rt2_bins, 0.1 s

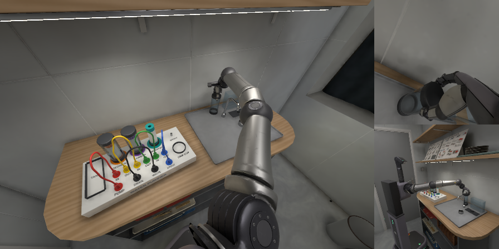R 492 -657 984, 1 0 -100, 73 -69 0, 51, tips 13 7 105, 20 70 105, 6 70 105, -8 34 53. Base. Head -43 45. Camera 111 -58 1411, 52 -48 -70, -68 -74 0

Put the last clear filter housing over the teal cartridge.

0 128 129 133 128 128 128 142 129 128 127 127 126 127 127 126 127 128 128 127 128 128 128 128 128
